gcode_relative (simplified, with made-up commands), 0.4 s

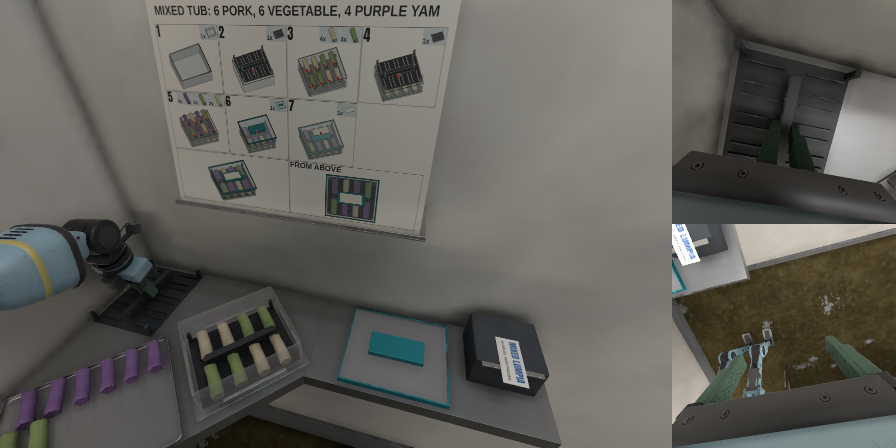R 329 -362 1023, 0 0 -100, 0 -100 0, 110. L 566 588 828, 25 -1 -97, -2 -100 0, 14. Base. Head 14 35. Camera 169 21 1389, 80 20 -57, 24 -97 0

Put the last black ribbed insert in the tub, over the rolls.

T2 G91 G1 X-0.7 Y-0.2 Z38.0 A0.0 B0.0 C0.0 S0.0
